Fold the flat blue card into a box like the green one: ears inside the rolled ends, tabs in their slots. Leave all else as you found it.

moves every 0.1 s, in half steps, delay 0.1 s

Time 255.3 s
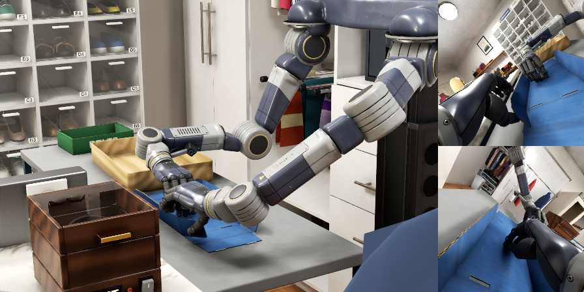C515 R476650666522588457542452423000t514554620i525548623m503553625r488551622l472553610e518625740 L477640629460578548549563440050t515486625i521421625m504421625r487420621l473418609e571574591

L495490553506526502500
L483496543507514504500t501502500i500498500m500498500r500498500l500498500
L475502534507506504500
L471504523507500504500
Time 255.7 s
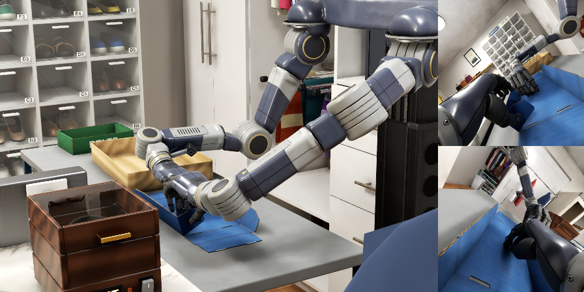C515 R476650666522588457542452423000t514554620i525548623m503553625r488551622l472553610e518625739 L477637640469575558535566434056t514490625i521419625m504419625r487418621l473416609e563576597

Ri502502502 L471506513t501499499
L475508508502500501500
L485506506t500498500
L500500497t499496500i500503500m500503500r500503500l500503500
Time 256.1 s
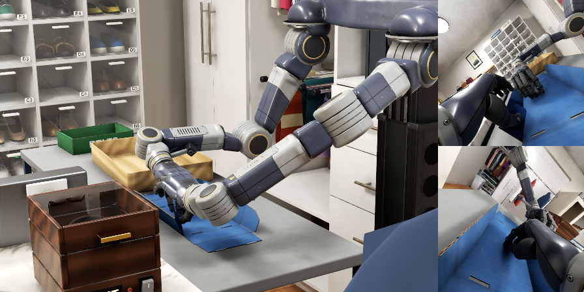C515 R476649666522588457542452423000t514553621i526548623m503552625r488551622l472553610e518625739 L471638644468572561534569436056t516489624i521418625m504418625r487418621l473415609e558581603

Ri501503501 L530488473491498495500t500491500i500504500m500502500e522464467
L559476451484500492500t500480497i499511499m500505499e546430445
L584466455489500494500t502472494i499515498m500508498
L596464476t499506501i500498500m500500501
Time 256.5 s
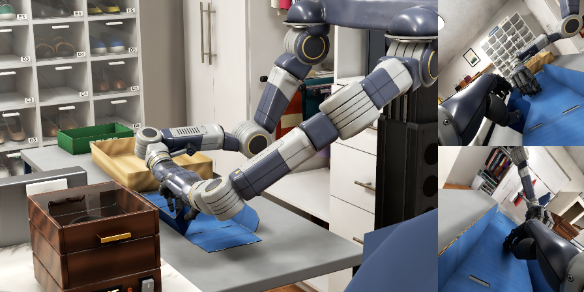C515 R476650666522588457542452423000t514553621i526548623m503553625r488551622l472553610e518625739 L477636638470577556536564432042t516479624i521423625m504421625r487420621l473418609e562573597

L595468501m500497501
L589476524
L588488542
Re506504499 L588496547e562476481
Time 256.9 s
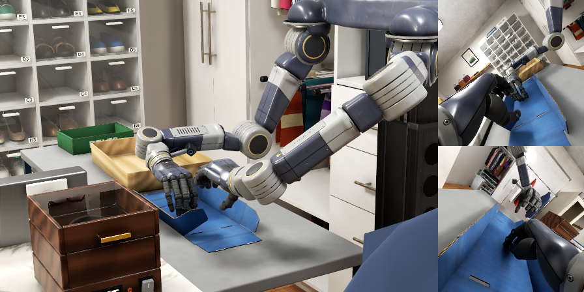C515 R476650666522588457542452423000t514553621i525548623m503553625r488551622l472553610e518625740 L498630637470578555537563432047t515483624i521422625m504421625r487420621l473418609e581563586

Ri501502501 L585502548
L578510544
L547530531
L513552516
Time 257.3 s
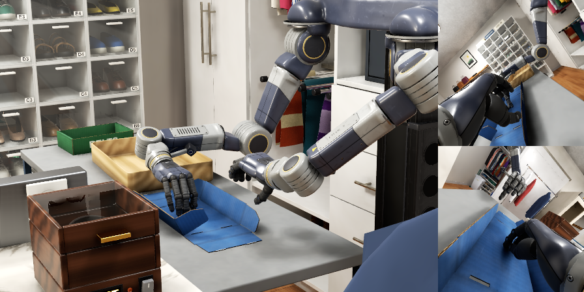C515 R476650666522588457542452423000t514553621i525548623m503553625r488551622l472553610e518625739 L517630647470578555537563431049t515485624i521422625m504421625r487420621l473418609e595559582

L474556497
L449544481
L440514479
L442488488t500501500i500498500m500499500r500499500l500499500
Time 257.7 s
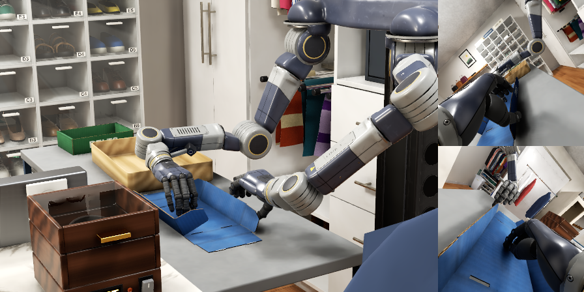C515 R476650666522588457542452423000t514553621i525548623m503553625r488551622l472553610e518625739 L513641646471578556537563432049t515485624i521422625m504421625r487420621l473418609e590569583

L445480506t500502500
L450484523503500503500t499502500i500498500m500498500r500498500l500498500
L462490533505500504500t499502500m500499500l500499500
L478496539506500505500t499502499i500498500m500498500r500498500l500498500e478516511
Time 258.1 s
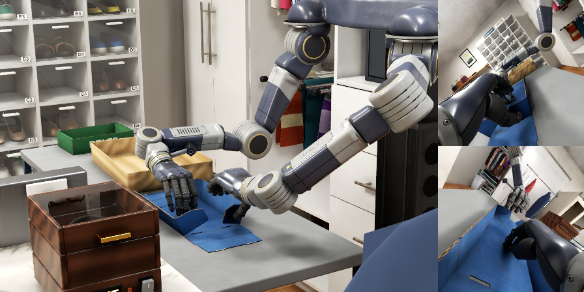C515 R476650666522588457542452423000t514553621i525548623m503553625r488551622l472553610e518625739 L501638647470577557536564432053t515488625i521420625m504420625r487419621l473417609e581569586

Rt496491502 L489502538509498505500l500499500
L499506536507498504500
L507506532505500504500
L508506525
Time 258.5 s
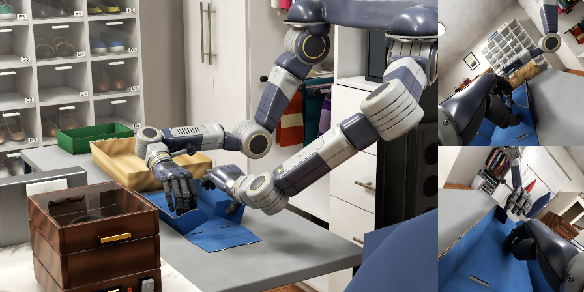C515 R476650666522588457542452423000t514552620i525548623m503553625r488551622l472553610e518625739 L498638655468573561535569436057t515490624i521418625m504418625r487418621l473415609e579574588

Rt496492503 L506504515500500500500t501499501
L503500500498500499500t501496501i500503500m500503500r500503500l500503500
L506490461491500495500t501490500i500505500m500502500
L507480425484498492500t501485499i500507500m500503500
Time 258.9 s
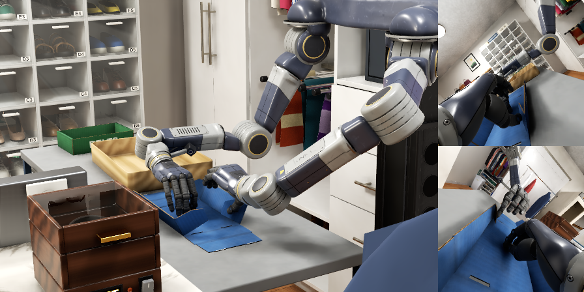C515 R476650666522588457542452423000t513551621i525548623m503553625r488551622l472553610e518625739 L499638658468572561534569436055t515489624i521418625m504418625r487418621l473416609e579575588

L492478418483488489500t501492499i500503500m500501500r500500501
Rm500499500 L471484432485478487500t500504500i500497500m500498500r500498500l500498500
L446494450484474484500t499514501i500491500m500494500r500494500l500494500
L427500463483472486500t499509501i500496500m500499500r500499500l500499500e458464517
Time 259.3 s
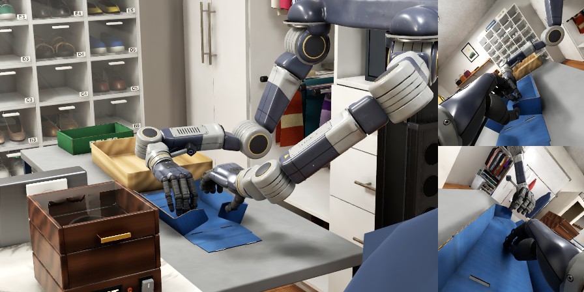C515 R476650666522588457542452423000t513550621i525548623m503553625r488551622l472553610e518625739 L497635642469582549545558432042t516479624i521423625m504420625r487419622l473418609e582563585

Rt497493502 L418504471485470487500t500511500i500492500m500493500r500493500l500496500
Ri500502500 L415506474485472487500t500504500i500497500m500498500r500498500l500498500
L414506472483472489500t500509500i500491500m500491500r500491500l500495499
Ri500501500 L418510473485474490500m500494500l500494498
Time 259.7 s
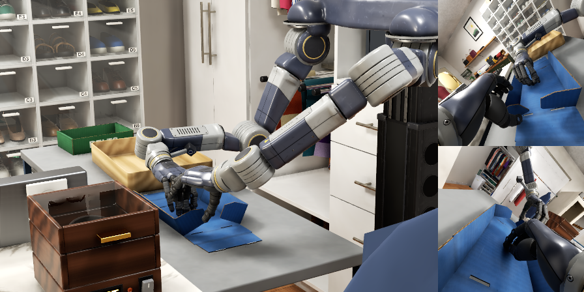C515 R476650666522588457542452423000t513550621i525549623m502553625r488551622l472553610e518625739 L480636633470590532565544438063t515492624i521414625m504414625r487413622l473412609e571557590

Rt499500500i499497500m501496500 L450524485491484492500
Rt502516491i498489496m501491497 L488536495e488532505
Rt505529481i496482492m502487494 L519530508499498502500e520530485
Rt505528480m502487493 L536516517
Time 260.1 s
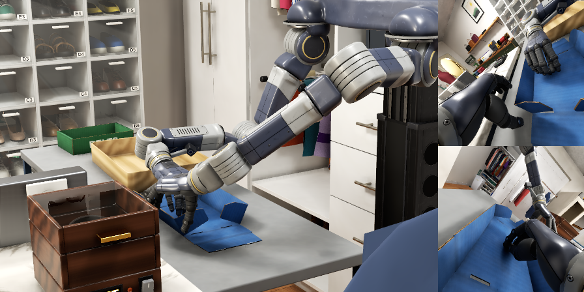C515 R476650666522587457542452423000t513551620i525549624m502553625r488551622l472553610e518625739 L468640629472594522575535444075t515498625i521408625m504408625r487407622l473406608e563558595

Rt504515489i495484492m503489495 L536508519
Rt506510493i500483491 L526512516
Ri501483491 L511514509
Rt507511493 L502514504i501502501
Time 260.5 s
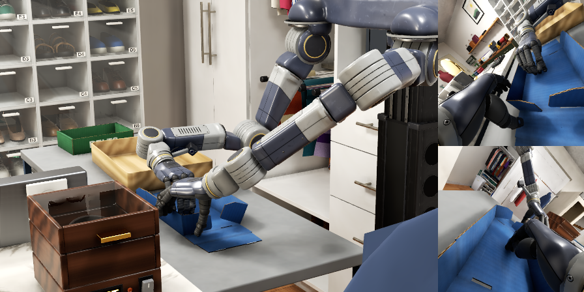C515 R477649666522588457542452423000t511567611i519545623m502549623r488550622l472553610e518625739 L476643633471593521575536444076t515498625i521407625m504408625r487407622l473406607e568560592

R503528503t506509495i500484491m502492496 L499508502
Rt504503501i501489494m502494498
Rt503496505i502493496m502496499 Li500502500
Rt502489508i504497498m501498500 Lt501501500
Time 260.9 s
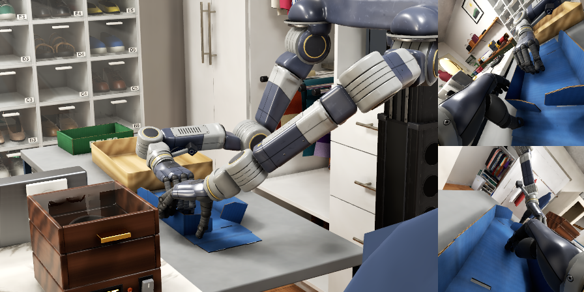C515 R477649666522588457542452423000t511567613i519545622m502549623r488550622l472553610e518625739 L476645633471593521575536444075t515498625i521407626m504408625r487407622l473406607e568561592

R504522501t500481511i504501499m501500501
R506498505t497479510i500504500m500502501
R506470505504502498500t497484507
R504460501504514498500t497485505i501504502m500503502
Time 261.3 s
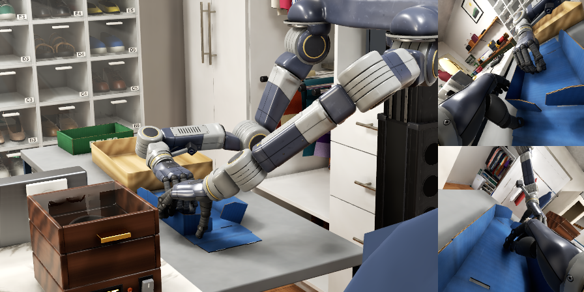C515 R477649666522588459542453423000t514558620i524546622m503548624r488551622l472553610e518625739 L476645633471593521575536444075t516498624i521409626m504408625r487407622l473406607e568560592

R504470501507528498500 Lt499500500
R506482499507534498500m500503501
R504484498507534498500t496485504m500503501 Lt498500500
R504484498507532498500i501503501
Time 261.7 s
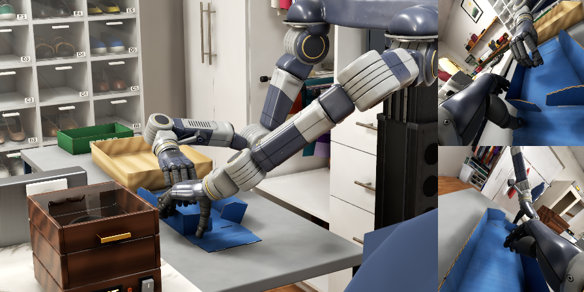C515 R477643666516590459527456414000t515557621i525548623m503548624r488551622l472553610e524628741 L476645633472594521575535444075t516499624i521409626m504408625r487407622l473406607e568560592

R503484500508532496500t495486504
R501486498510534498500 Li500500499
R503486497508534499500i502503501 Li500499499
R504484498507534498500
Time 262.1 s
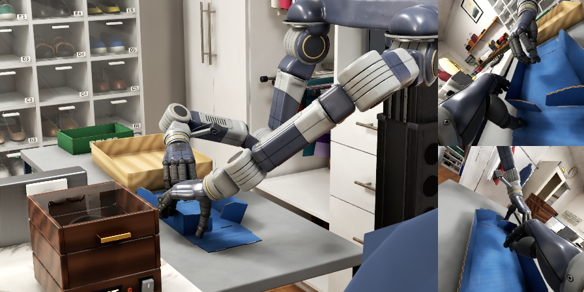C515 R477639666508592462503462408000t515556621i525548623m503548624r488551622l472553610e531631743 L476645633472594521575535444075t515499624i521409625m504408625r487407622l473406607e568560592

R504484498507534498500
R504486498507532498500t494487504
R503486497507532498500 Li500500501
R501486498510534498500i502502501
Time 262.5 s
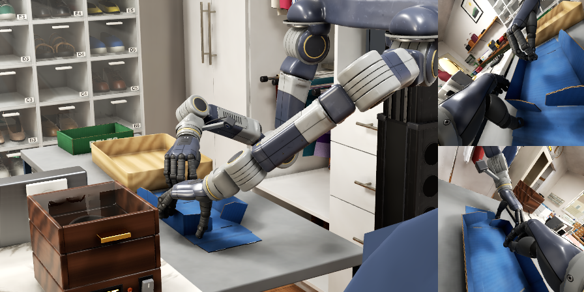C515 R478636665500594466479467408000t515555622i526549623m504548624r488551622l472553610e537633743 L476645633472594521575535444075t515498624i521408625m504408625r487407622l473406607e568560592

R503486500510534498500
R508488499507534498500
R514492499507534498500t494488503 Li501500500
R516496500508534496500
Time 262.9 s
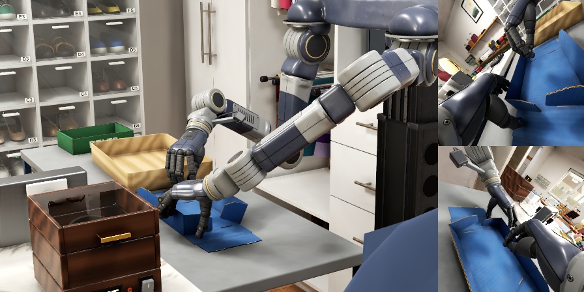C515 R478633665494596473455473415000t515554622i527550623m504548624r488551622l472553610e540634743 L476645633472594521575535444076t515498624i521408626m504408625r487407622l473406607e568560592

R516496500508532496500
R514496502508532499500m499504502 Li500501500
R514496502508534499500t494489503
R516496500508534496500
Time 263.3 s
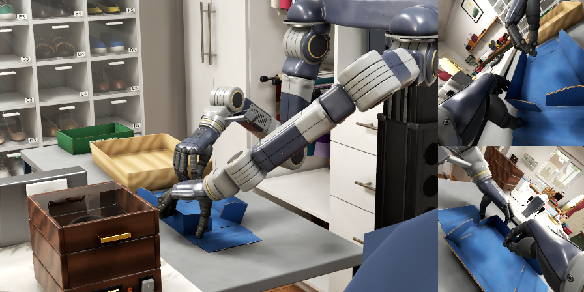C515 R481632665490598481434479428000t515553622i527550623m504548623r488551622l472553610e542634742 L476645633472594521575535444076t515498624i521407625m504408625r487407622l473406607e568560592

R516496500508534496500t494489503i500501501
R516496500510534498500
R513496500508532499500
R507498501504520498500i500501500 Lt498500500
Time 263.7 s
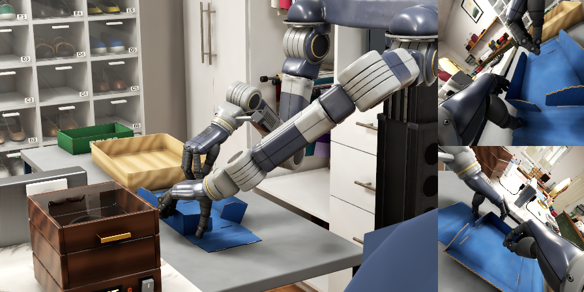C515 R485631665488599491417485446000t515552623i527550624m503548624r488551622l472553610e541634739 L476645633472594521575535444075t515498624i521408625m504408625r487407622l473406607e568560592

hold
Lt498500499
R500500503i500501500m499504502
hold
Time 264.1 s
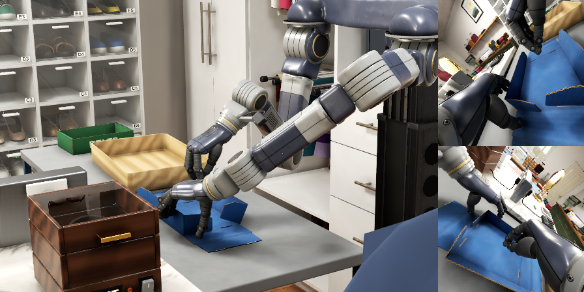C515 R486631665488599493412486454000t515552623i527550624m503548624r488551622l472553610e540633737 L476645633472594521575535444076t515499624i521408625m504408625r487407622l473406607e568560592

Rt495489502 Lt498500500
R500500503
hold
Rt495494502i500499500m499503502 Lt498500501
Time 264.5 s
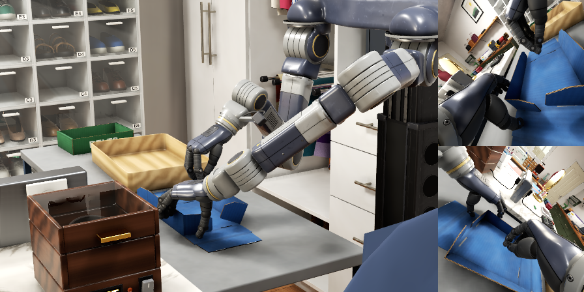C515 R486631665488599493412486454000t515552622i526550624m503548624r488551622l472553610e540633737 L476645633472593521575535444076t515499624i521408625m504408625r487407622l473406607e568560592

Rt495494502
Ri500499500 Li500501500
Rt495493502
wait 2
Rt495492502i500499499m499504502
Rt496487503i501507501m499507502r500501500 Li501501500
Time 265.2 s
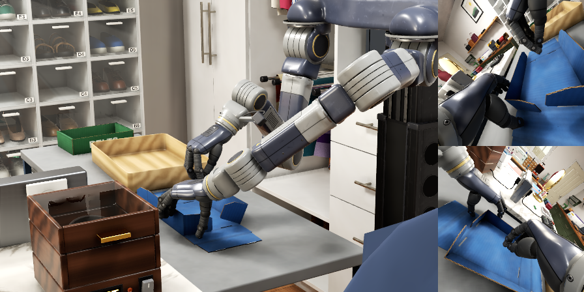C515 R486631666488599493412486454000t514552622i526549624m503547624r488551622l472553610e540633737 L476645633472594521575535444075t515498625i521408625m504408625r487407622l473406607e568560592

R499500502t495464505i501531503m498525505r498511502l499504501
Rt495433499i501556498m495552503r496538502l492522502
Rt497431489i499567484m499570488r498563492l492545495
R502500501t500452485i497549481m501555482r501563482l496558480
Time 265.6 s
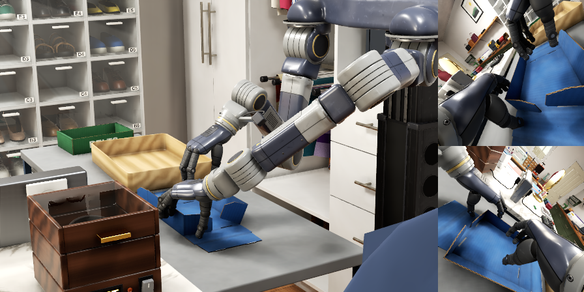C515 R485631666488599493412486454070t509504626i529592625m499586629r485576625l467567612e540633737 L476645633472594521575535444075t515498625i521409625m504408625r487407622l473406607e568560592

Rt500472484i496523487m504531484r503539483l504545476 Lt498500499i500499500
Rt501486490i496509493m503509493l505523483
Rt501493493m502504495r501507495l504507492
R500504503t502497497i498503498l502504495
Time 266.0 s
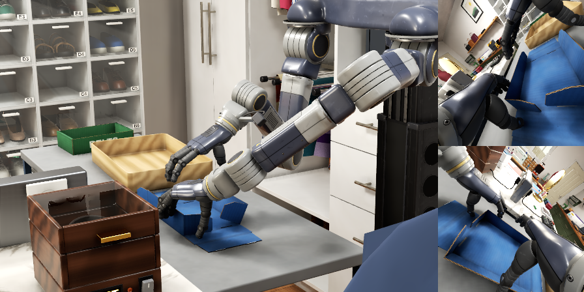C515 R486632665488599493412486454096t510465609i524628608m503628611r487627607l468620590e540633737 L476645633472594521575535444075t515498624i521408625m504408625r487407622l473406607e568560592

R500530503l501504495
R499558502i499500500m501501499l499505494 Lt499501500i500501500
R485548493l499503496
R470520486l499503497 Lt499501501
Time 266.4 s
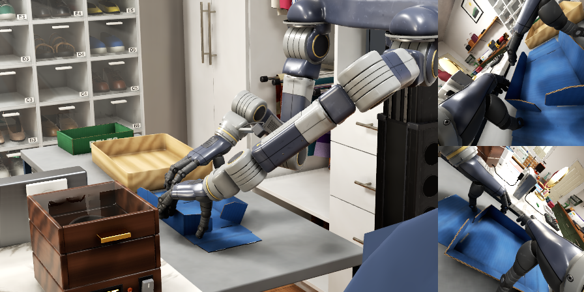C515 R485640665488599494412487454096t512463607i522630606m504631608r487631605l470623585e543634740 L476645633472594521575535444075t515498624i521408625m504408625r487407622l473406607e568560592

R469504484500500500500t501500500i499500501
R475504490503500497500t501501500i499500500
R484512494505500491500
R494518498507500485500t503501500i500496503m500496503r500497503l501498503
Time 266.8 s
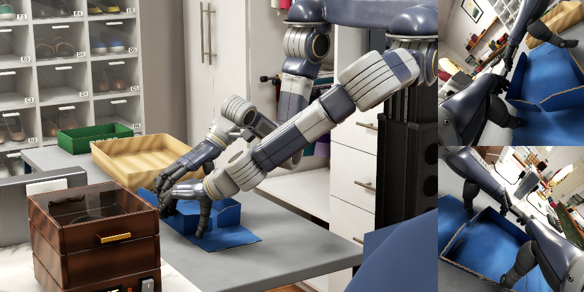C515 R479641662491599495412490453096t512463606i521630607m504631608r487631605l469625583e540633737 L476645633472594521575535444075t515498625i521408625m504408625r487407622l473406607e568560592

R499520502506500487500t503505504i500497502m500498501r500494505l502495506 Li499500500
R502518501505500491500t502505504 L500506500t499502499i499498500m500498500r500499500l500499500
R502516501 L492500494t499503499
R502514501 L487492481i500499500
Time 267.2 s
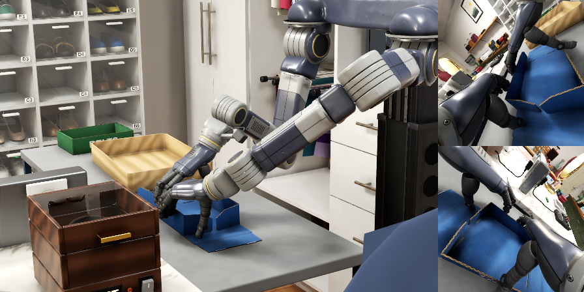C515 R479643662501600500412500453096t514464606i521627609m504628609r487626609l471621589e536631734 L476645633472594521575535444076t515498624i520407625m504407625r487407622l473406607e568560592

R500514503 L500486459t499502500i501500500
L523484438502502501500t500496500i501504500m500503500r500503500l500502501
L540490440500512500500t501489501i500505501m500502500r500504500
L545498452500522500500t501497500i500503500m500502500r500502500l500503501e524510486
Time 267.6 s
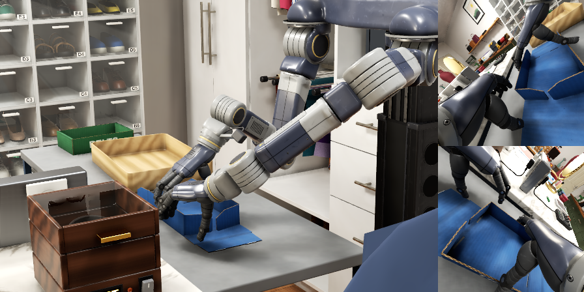C515 R479644662501600500412501453096t514463606i521627609m504629609r487626609l471620589e535631734 L478642623471593522574536443075t514499624i521409625m504408625r487408622l473408608e571559590

L547500466502526501500t500495500i500504500m500505500r500505500l500505501e527520486
Re511506509 L552500475500528500500t500497500i500506500m500508500l500506501e526520488
L556500489500528500500t500496500i500504500m500506500r500505500l499505500e519510490
L557500503501528498500t500493500i500507500m500507500r500507500l499504500e515502492
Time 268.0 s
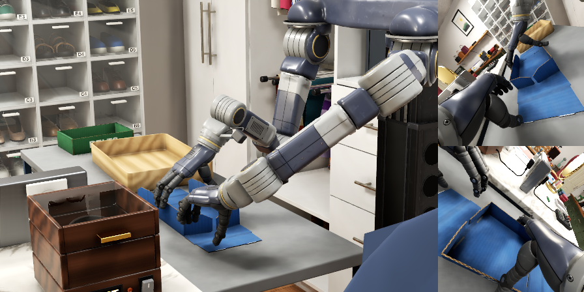C515 R479644662501600500412501453096t514463606i521627609m504629609r487626609l471620589e535631733 L489642616476593528560537429063t515492624i521415626m504414625r487413622l473414609e577561587

L559500510501528498500t500491500i500504500r500505500l500504500e516500493
Re511502509 L556498510500528500500t500496500i500505500m500505500r500505500l500505500e523510491
L538498508500518500500t500497500i500505500m500505500r500505500
Lt500496500i500503500m500502500
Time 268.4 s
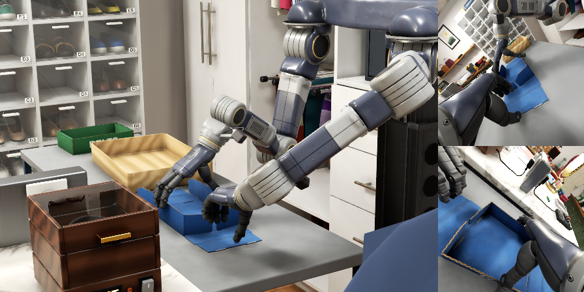C515 R479644662501600500412501453096t514464606i521627609m504629609r487626609l471620589e535632733 L502642617482593532545537419050t515485624i521421626m504420625r487420622l473420609e582562585

Lt501482497i500509499m500505499
Lt500498500i500502500m500501500
Lt500503500i500499500m500501500
hold
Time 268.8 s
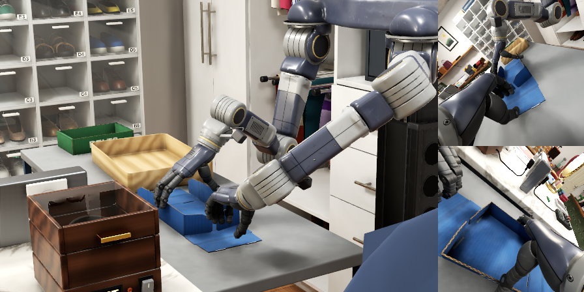C515 R479644662501600500412501453096t514463606i521627609m504629609r487626609l471620589e535632733 L503642618482593533544537418036t515477624i521427625m504424625r487423622l473421609e583563585

L500500503
L499500504
hold
hold
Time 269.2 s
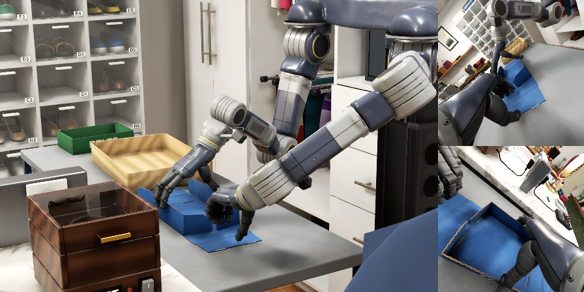C515 R479644662501600500412501453096t514463606i521627609m504629609r487626609l471620589e535632733 L503642618482593533544537418043t515482624i521424625m504424625r487423622l473421609e583563585

hold
L499520502
L497536503
L497526510
L493508515
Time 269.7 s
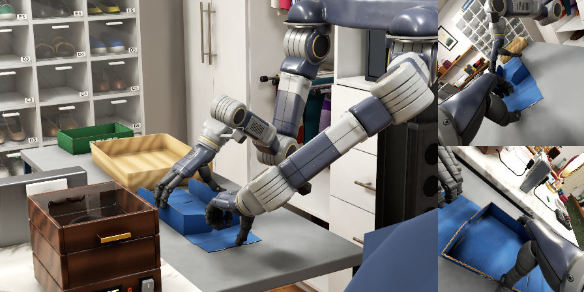C515 R479644662501600500412501453096t514463606i521627609m504629609r487626609l471620589e535632733 L502646618482593533544537418043t515482624i521424625m504424625r487423622l473421609e582566586

L491504521
L488502524t500502501
L491500521
L493502518
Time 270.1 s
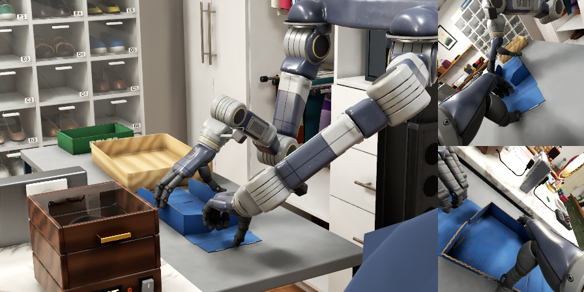C515 R479644662501600500412501453096t514464606i521627609m504629609r487626609l471620589e535632733 L501646621483593532544537418045t516484624i521424625m504424625r487423622l473421609e580566586

L496498515t499496500
L495494512t499494500
L497488510t499492499
L497482510t500490499
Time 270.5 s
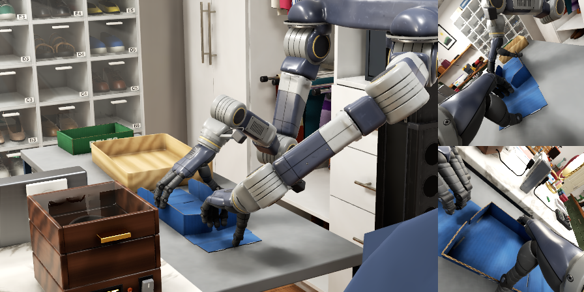C515 R479644662501600501412501453096t514464606i521627609m504629609r487626609l471620589e535632733 L500646622483593532544536418051t515490625i521424625m504424625r487423622l473421609e580565586

L497478510t500488499
L496476515t501486499
L492474519t501485499
L488474524t501484498
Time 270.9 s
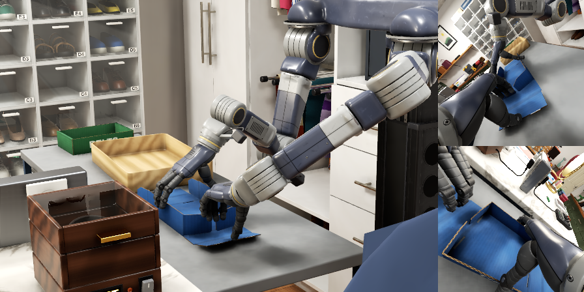C515 R479644662501600501412501453096t513464606i521627608m504629609r487626609l471620589e535632733 L500642623483593532544536418051t514490625i521424625m504424625r487423622l473421609e581562586

L489478529t502483498
L489482532t502483498
Rt503505504 L486486535t503482498
L485494537t503482498
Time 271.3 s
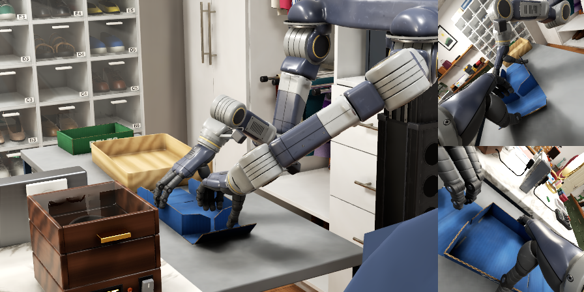C515 R479644662501600500412501453096t513464606i521627608m504629609r487626609l471620589e535632733 L498636626482593531545536418048t513487624i521424625m504424625r487423622l473421609e580558586

R502512501i500499501 L486504535t503485498
L495504519t503495500
L515496476t501504501
L534494437t499511502
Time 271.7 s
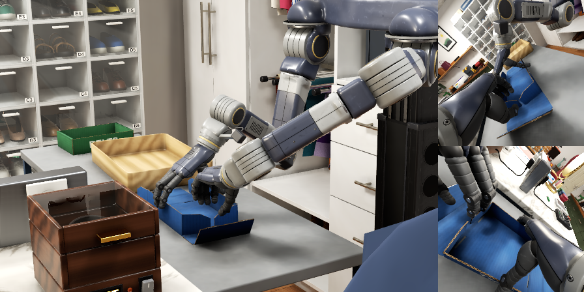C515 R479644663501600500412501453096t514464606i521628608m504629609r487626609l471620589e535632733 L495636632483593532544536418030t516469622i521424625m504424625r487423622l473421609e577558587

L538522433503500503500t499512502
L528550451507500504500t499509501
Rt502504503 L513540475
L504514493t500502500
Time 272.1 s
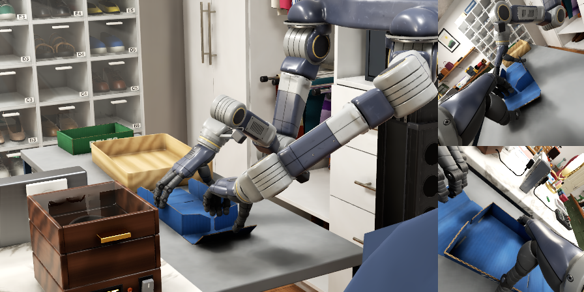C515 R479644662501600500412501453096t513464606i521628608m504629609r487626609l471620589e535632733 L502640619481592535543540419041t515480624i521424625m504424625r487423622l473421609e584564585

hold
hold
L492512509503502503500
L484522516507504504500
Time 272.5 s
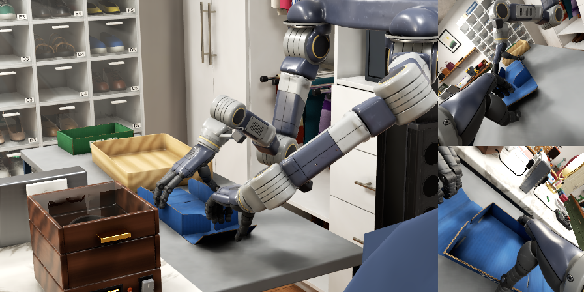C515 R479644662501600500412501453096t513464606i521628608m504629609r487626609l471620589e535632733 L503642618481591536543540419043t515482624i521424625m504424625r487423622l473421609e584565585

L480516527507502504500
L479502535507500504500
L481492539
L483484536e483488504
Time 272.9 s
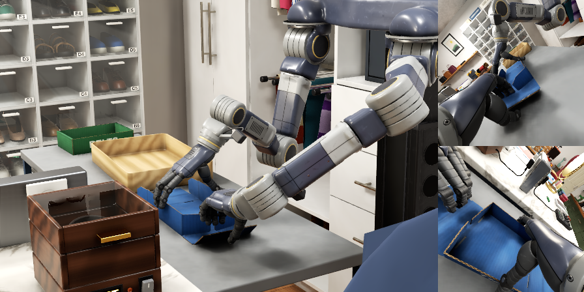C515 R479644662501600500412501453096t513464606i521628608m504629609r487626609l471620589e535632733 L498645623479589541541546421043t515482624i521424625m504424625r487423622l473421609e580571587

L483468533
L485452534
L481450542
L476456548
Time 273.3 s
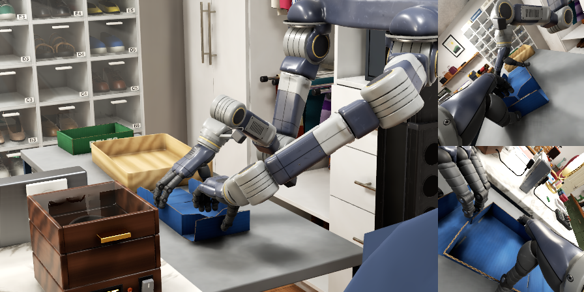C515 R479644662501600500412501453096t513463606i521628608m504629609r487626609l471620589e535631733 L495638631479589541541546421046t515485625i521424625m504424625r487423622l473421609e578566587

L471466557t500497500
L471478557t500496500
L480490540t500499500
L493492515
